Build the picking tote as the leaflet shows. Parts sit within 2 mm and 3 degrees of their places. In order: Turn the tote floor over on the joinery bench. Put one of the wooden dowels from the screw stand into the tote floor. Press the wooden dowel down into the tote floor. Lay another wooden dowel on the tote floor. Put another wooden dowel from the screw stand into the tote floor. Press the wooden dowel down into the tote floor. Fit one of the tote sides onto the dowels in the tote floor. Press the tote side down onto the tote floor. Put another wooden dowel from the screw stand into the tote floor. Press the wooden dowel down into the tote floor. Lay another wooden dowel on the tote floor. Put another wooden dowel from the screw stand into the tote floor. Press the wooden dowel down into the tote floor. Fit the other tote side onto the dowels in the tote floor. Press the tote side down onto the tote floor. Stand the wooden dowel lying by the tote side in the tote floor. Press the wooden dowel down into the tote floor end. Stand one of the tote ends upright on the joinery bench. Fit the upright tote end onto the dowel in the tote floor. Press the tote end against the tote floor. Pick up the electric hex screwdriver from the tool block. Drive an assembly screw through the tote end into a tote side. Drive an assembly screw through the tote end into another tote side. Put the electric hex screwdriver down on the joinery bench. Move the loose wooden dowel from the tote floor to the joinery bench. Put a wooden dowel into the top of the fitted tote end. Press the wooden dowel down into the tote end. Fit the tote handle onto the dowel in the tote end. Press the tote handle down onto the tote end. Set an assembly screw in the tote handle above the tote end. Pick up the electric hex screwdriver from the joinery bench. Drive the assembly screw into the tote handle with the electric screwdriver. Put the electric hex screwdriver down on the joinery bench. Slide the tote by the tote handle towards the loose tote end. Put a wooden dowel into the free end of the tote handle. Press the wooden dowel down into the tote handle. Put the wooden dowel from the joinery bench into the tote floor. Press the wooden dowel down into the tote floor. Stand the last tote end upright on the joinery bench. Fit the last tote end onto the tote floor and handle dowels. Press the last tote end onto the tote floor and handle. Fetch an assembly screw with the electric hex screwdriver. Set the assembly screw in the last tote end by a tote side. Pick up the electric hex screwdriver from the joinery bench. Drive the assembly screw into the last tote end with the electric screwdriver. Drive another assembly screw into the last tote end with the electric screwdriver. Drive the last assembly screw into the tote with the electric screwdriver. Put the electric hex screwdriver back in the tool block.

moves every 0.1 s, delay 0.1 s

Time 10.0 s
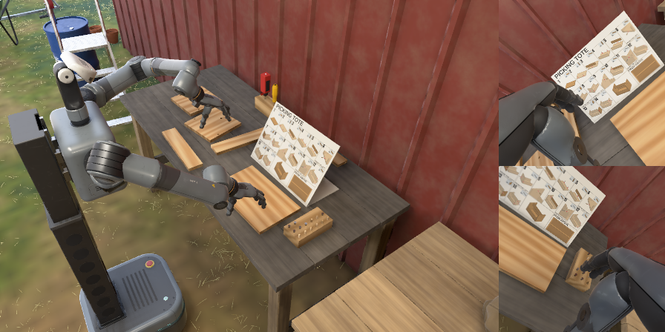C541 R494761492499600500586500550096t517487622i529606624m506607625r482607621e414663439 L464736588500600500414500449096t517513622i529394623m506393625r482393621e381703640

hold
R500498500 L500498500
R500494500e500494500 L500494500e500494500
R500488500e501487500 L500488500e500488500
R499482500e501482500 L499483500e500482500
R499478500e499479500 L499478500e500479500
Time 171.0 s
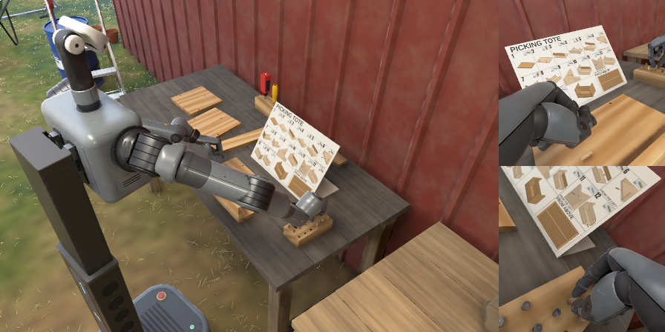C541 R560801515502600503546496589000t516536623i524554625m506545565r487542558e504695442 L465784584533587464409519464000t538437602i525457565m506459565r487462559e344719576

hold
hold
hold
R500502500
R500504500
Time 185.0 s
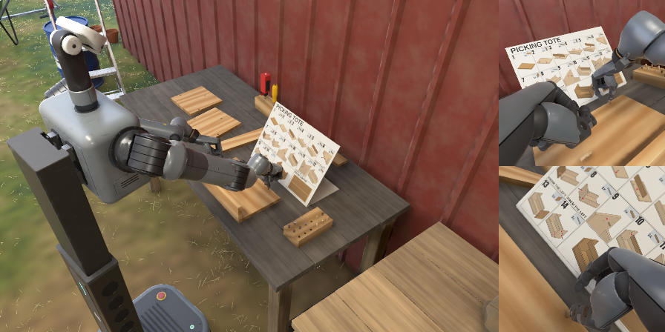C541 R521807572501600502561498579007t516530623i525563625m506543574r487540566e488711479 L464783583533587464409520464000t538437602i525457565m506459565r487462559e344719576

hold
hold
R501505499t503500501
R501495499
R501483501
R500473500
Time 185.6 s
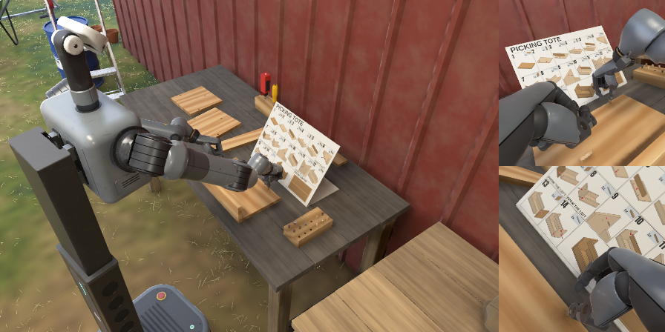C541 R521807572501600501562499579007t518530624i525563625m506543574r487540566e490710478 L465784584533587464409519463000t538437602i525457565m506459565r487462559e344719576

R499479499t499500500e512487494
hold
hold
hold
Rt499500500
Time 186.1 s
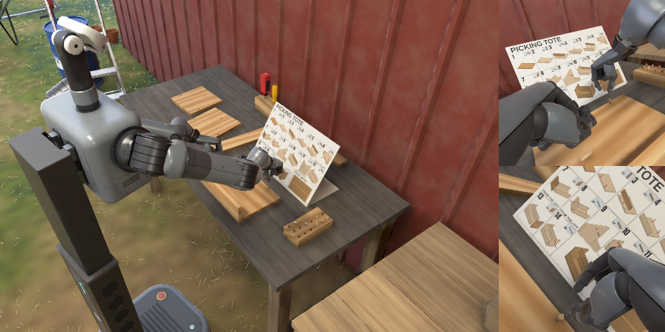C541 R521799572501600502562498579007t518530624i525563625m506543574r487540566e495706475 L465783584533587464409519464000t538437602i525457565m506459565r487462559e344719576

hold
R501496489
R505491471
R509488458
R510487453
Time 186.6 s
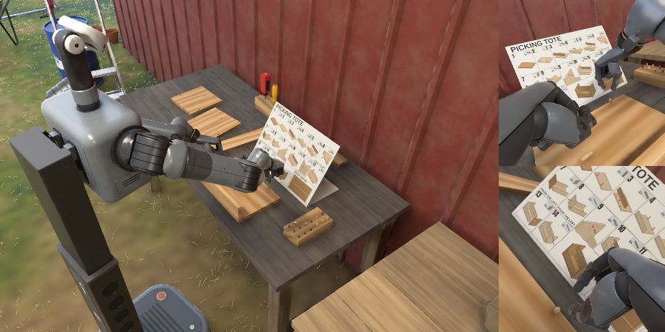C541 R522797564502600502562498579007t517530624i525563625m506543574r487540566e500703463 L465783584533587464409519463000t538437602i525457565m506459565r487462559e344719577

R509487453e514481457
R509487455e511479460
R508487456
R508486456
R509487454
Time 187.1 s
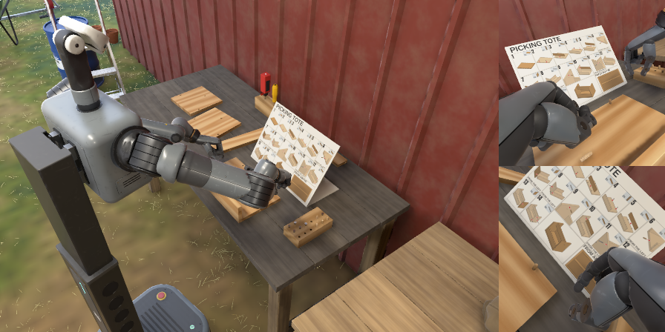C541 R527790542502600502562497579007t517530624i525563625m506543574r487540566e505695445 L465783584533587464409519464000t538437602i525457565m506459565r487462559e344719577

R510487454
R509487455
R508487456
R509487456
R509487455e492473472
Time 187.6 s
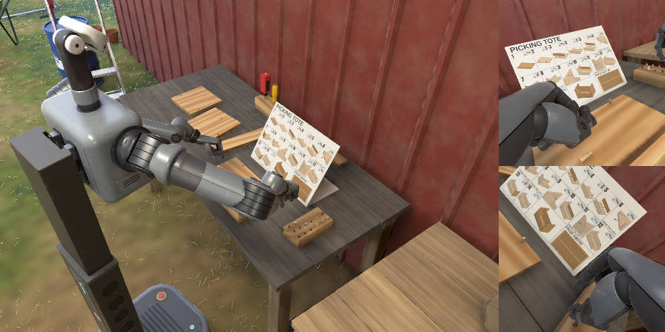C541 R532782517501600502562497579007t517530624i525563625m506543574r487540566e504683424 L465783584533587464409519464000t538437602i525457565m506459565r487462559e344719577

R507490465
R503496483
hold
hold
hold
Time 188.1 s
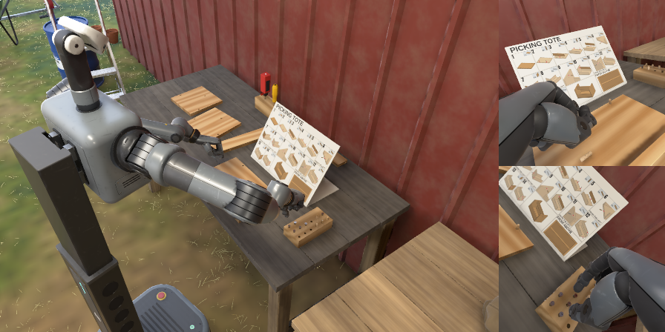C541 R535778502501600502562498579007t517530624i525563625m506543574r487540566e501675415 L465783584533587464409519464000t538437602i525457565m506459565r487462559e344719576

hold
B504500500
B515500500
B530500500
B543500500
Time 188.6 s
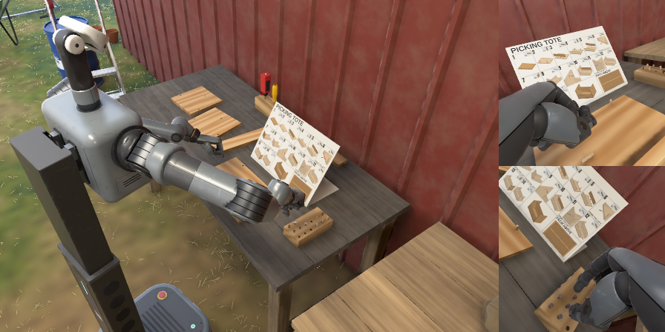C541 R536778504501600502562497579007t517530624i525563625m506543574r487540566e503675417 L466783585533587464409520464000t538437602i525457565m506459565r487462559e345719578

B551500501
B553500501
B548500501
B538500500
B523500500
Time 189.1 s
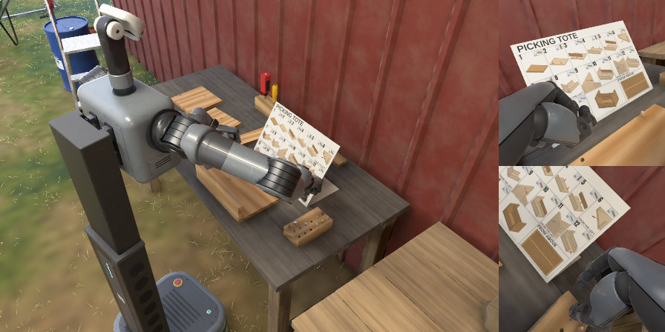C541 R556779525501600502562498579007t517530624i525563625m506543574r487540566e521675437 L485784606533587464409519463000t538437602i525457565m506459565r487462559e363719597

hold
hold
R501509484501497499500i500499500 B500500500
R507521472501493500500
R511528469501492500500
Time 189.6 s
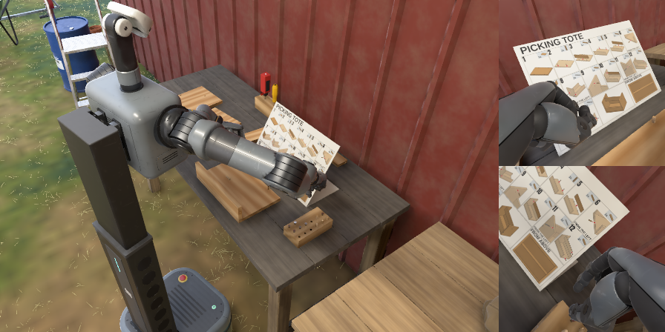C541 R559780526502600502560497580007t517530624i525563625m506543574r487540566e524676440 L488783609533587464409520463000t538437602i525457565m506459565r487462559e367719602

R512528469501492500500
R509528467501492500500
R507523468501492500500
R503514479
hold
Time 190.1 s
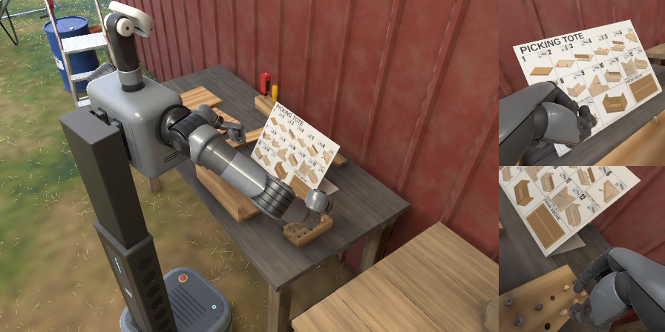C541 R565795509501600504547496588007t517530624i525562625m506543574r487540566e515690432 L488783609533587464409519463000t538437602i525457565m506459565r487462559e367719602

hold
hold
hold
hold
hold
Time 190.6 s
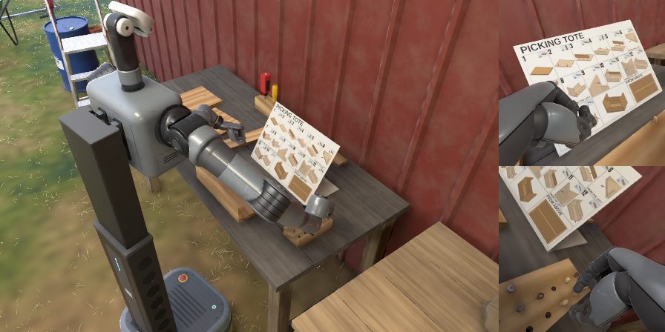C541 R565796508501600504546496589007t517530624i525562625m506543574r487540566e514691431 L488784610533587464409519463000t538437602i525457565m506459565r487462559e367719602

R500499500
R500499500
hold
hold
hold
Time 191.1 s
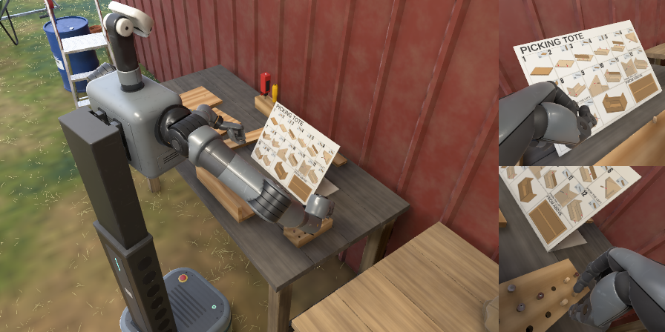C541 R565795508501600504546496588007t517530624i525562625m506543574r487540566e514691431 L488783610533587464409519463000t538437602i525457565m506459565r487462559e367719602

R499507502
R499513504499499500500
R499514503
R500512501
R499511500
